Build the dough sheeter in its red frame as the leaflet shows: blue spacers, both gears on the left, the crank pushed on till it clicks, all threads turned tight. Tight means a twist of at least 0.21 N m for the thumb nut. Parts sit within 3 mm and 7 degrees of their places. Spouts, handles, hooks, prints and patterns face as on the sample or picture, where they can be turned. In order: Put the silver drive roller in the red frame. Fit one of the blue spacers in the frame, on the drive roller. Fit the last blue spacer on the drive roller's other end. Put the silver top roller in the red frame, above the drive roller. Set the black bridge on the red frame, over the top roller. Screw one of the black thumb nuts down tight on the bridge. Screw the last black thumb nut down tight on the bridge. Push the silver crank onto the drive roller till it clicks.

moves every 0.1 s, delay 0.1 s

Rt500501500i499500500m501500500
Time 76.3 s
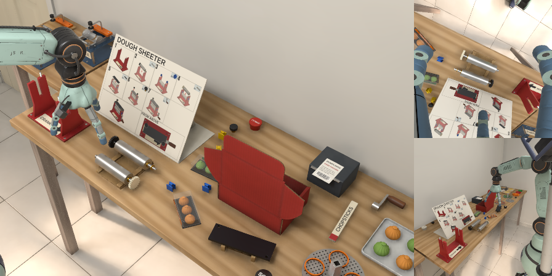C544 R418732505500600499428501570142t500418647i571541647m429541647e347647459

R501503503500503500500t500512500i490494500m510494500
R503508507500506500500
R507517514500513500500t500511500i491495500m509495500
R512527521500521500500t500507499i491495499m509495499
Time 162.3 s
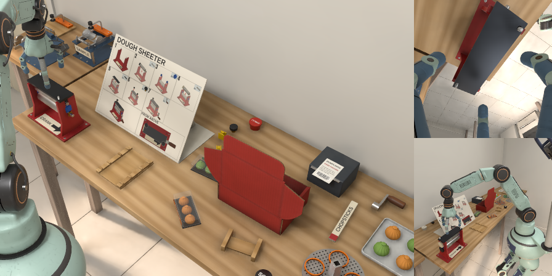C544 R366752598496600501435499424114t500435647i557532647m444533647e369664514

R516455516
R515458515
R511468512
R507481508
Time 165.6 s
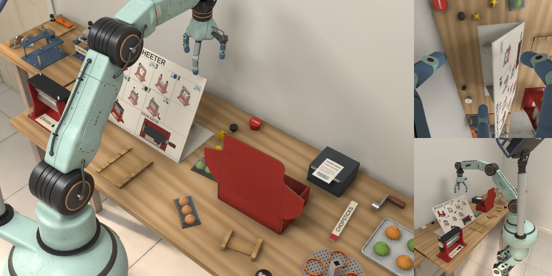C544 R497729581497600503403498474115t500435647i557532647m444533647e446668509

R521519499500496499500t500512500i490494500m510494500
R528529499500495499500i490494500m510494500
R531536500499494499500t500508500i490494500m510494500
R529541501499493499500t500504500i490494500m510494500
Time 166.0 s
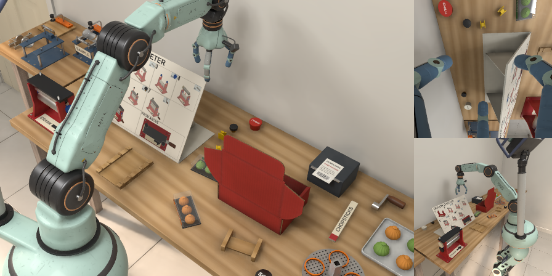C544 R506739581498600502405499469094t500445647i548527647m452528647e451672511

R527545503500493499500t500503500i490494500m510494500
R523544504500493499500t500505500i490494500m510494500
R521546505499493499500t500507500i489494500m510494500
R520546505500493498500t500511500i489494500m510494500
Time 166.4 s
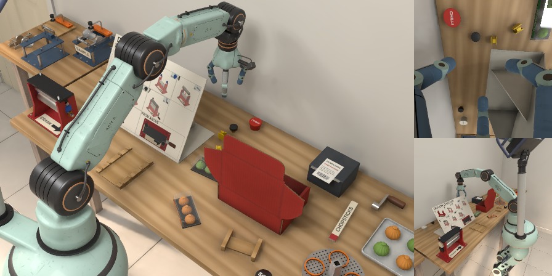C544 R517758582498600501409499458074t500450647i537521647m463521647e459683516

R519545505500493498500t500512500i495498500m505497500
R515536504500495499500t500512500i495498500m505498500
R510525503500496499500t500502500m502499500
R505513501500498499500t500505498i489494497m510494497
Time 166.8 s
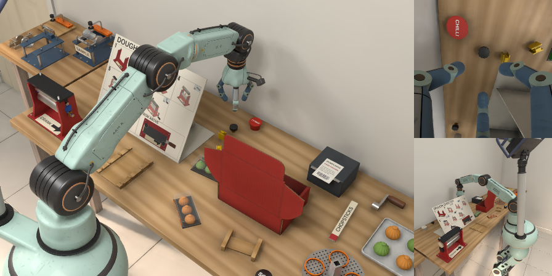C544 R525776584499600500413500450053t500464647i529517647m471517647e466695521

Rt500505500i498499500m502499500
Rt500509498i492495497m508495497
Rt500502501i504502501m497502501
R500500500t500500501
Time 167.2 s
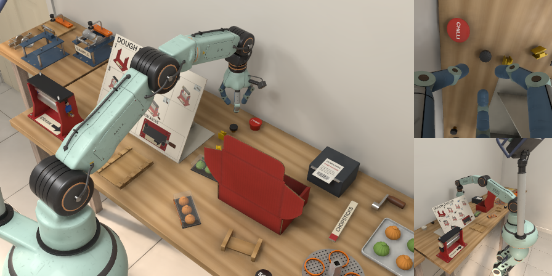C544 R525778584500600500414500449039t500470645i522513645m477513645e467697522

R500504500
R499510500m498501501
R498519500
R498527499
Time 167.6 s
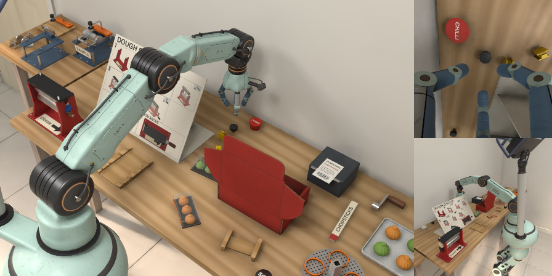C544 R525781584500600500414500449046t500469647i527516646m473516646e467697522

R498532499
R497532499
R497529499
R498525499
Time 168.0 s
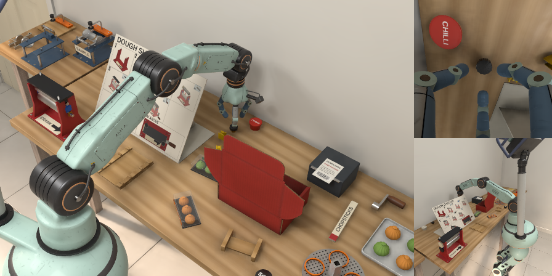C544 R524795583500600500414500449046t500469647i527516646m473516647e468701523

R500519500
R500514500
R500509500
R500505500
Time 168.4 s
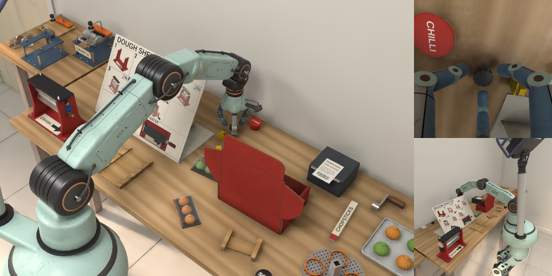C544 R524802583500600500414500449046t500469647i527516646m473516647e469705525

hold
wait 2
Rt500506500i496498500m504498500
hold
Rt500506500i496498500m504497500
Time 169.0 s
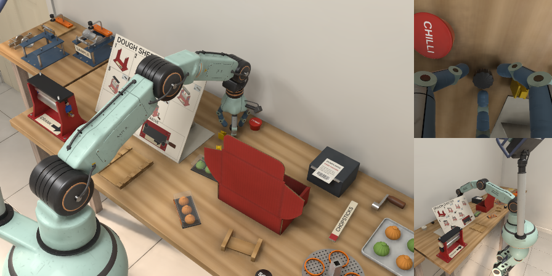C544 R524803583500600500414500449045t500470647i527516646m474515647e469705525

Rt500506500i496497500m504497500
Rt500505500i496497500m504497500
Rt500506500m505498500
Rt500506500i496498500m505498500
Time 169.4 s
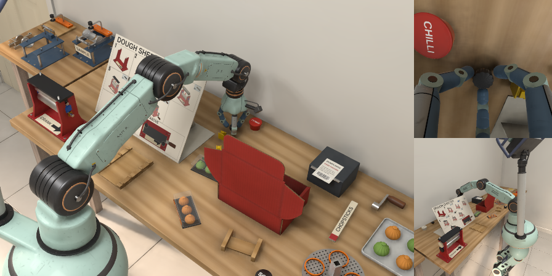C544 R524803583500600500414500449032t500478647i522512646m479512647e469705525

Rt500506500i496498500m505498500
Rt500500499i501500500m504497500
Rt500505497i494496497m506496497
Rt500513493i484490491m516490491
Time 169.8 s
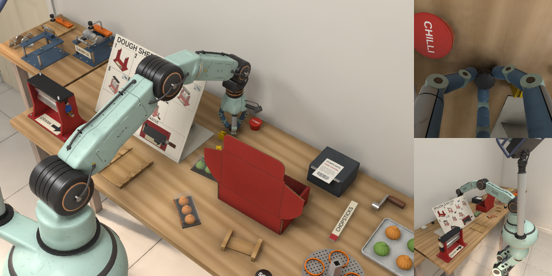C544 R524803583500600500414500449026t500481648i520512647m482511647e469705525

Rt500520490i476486486m522487485
Rt500516493i481489490m518490490
Rm517490490
hold
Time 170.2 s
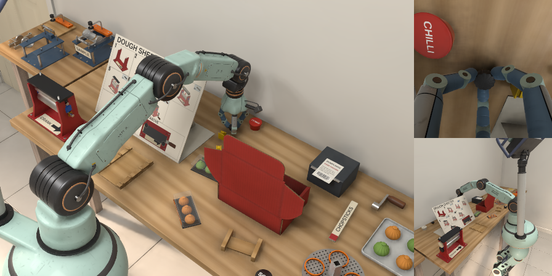C544 R524803583500600500414500449023t500483646i519511646m484509646e469705525

hold
R500494500
R500486500
R500475498
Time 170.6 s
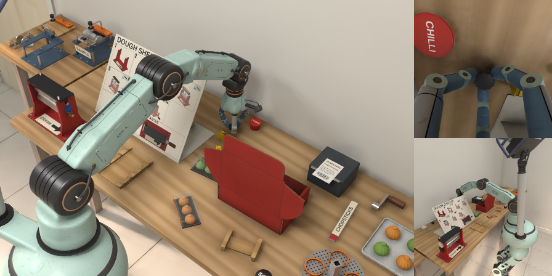C544 R524802583500600500414500449023t500483646i519511646m484510646e469705525

R500466496
R500460490
R499457483
R499457476
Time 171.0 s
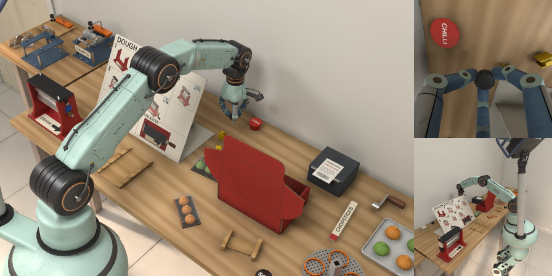C544 R524786580500600500414501449023t500483646i519511646m484510646e467696521

R498458473
R495458472t500516492i481488489m519489489
R490459472t500518491i478486487m521488487
R484460472t500520489i476485485m524487484
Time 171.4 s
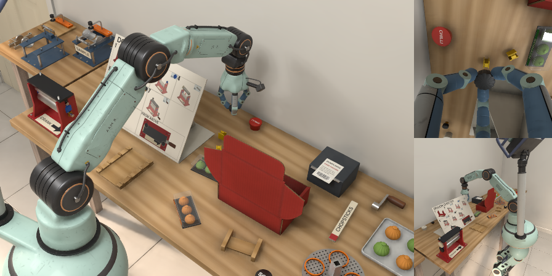C544 R522768568500600501414501449023t500483646i519511646m484510646e462681512

R479463474t500521489i475484484m525486484
R474467474
R469474473
R463482473
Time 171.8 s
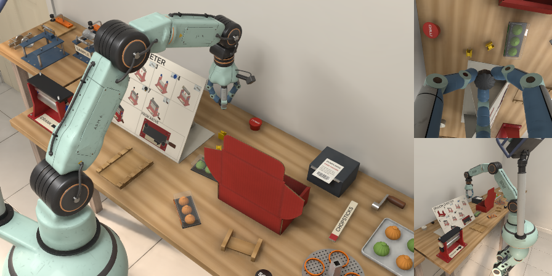C544 R512752557501600501414501449022t500483646i519511646m484510646e451665501

R460489474
R458497475
R457505476
R459513478
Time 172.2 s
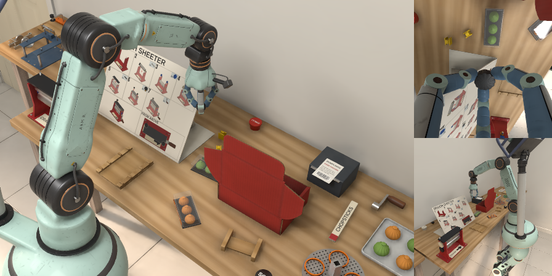C544 R494749545501600501414501449022t500483646i519511646m484510646e437654490

R462517481
R471515487
R482509492
R492505496
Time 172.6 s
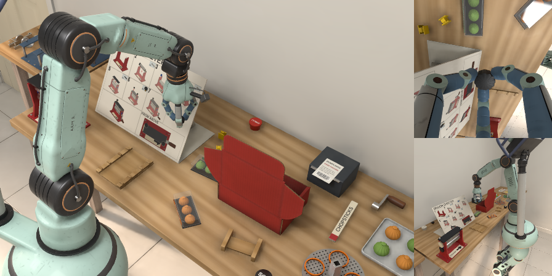C544 R479755538501600500414501449022t500483646i519511646m484510646e428649483

R498502499
hold
hold
hold
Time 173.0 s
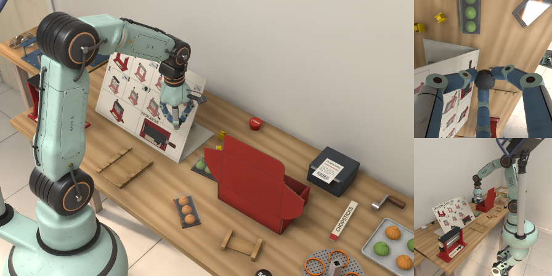C544 R478756538500600500414500449022t500483646i519511646m484510646e427649482

B501503500
B502507498
B503511497
B504516496
B505521495
